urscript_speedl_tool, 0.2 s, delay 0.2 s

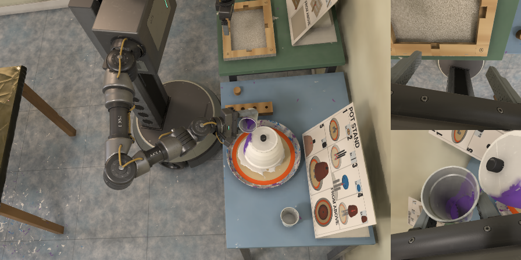R 2 1306 612, 90 33 27, -13 82 -57, 53. L -70 1335 1090, 0 100 0, -21 0 -98, 110. Camera 1549, -14 90 40, 99 16 0

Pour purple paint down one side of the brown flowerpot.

speedl(in_tool([0.105, 0.056, -0.056, -0.31, 0.09, -0.17]), a=5) # right
rq_move(142) # right
speedl(in_tool([0.000, 0.000, 0.000, 0.00, 0.00, 0.00]), a=5) # left
rq_move(0) # left
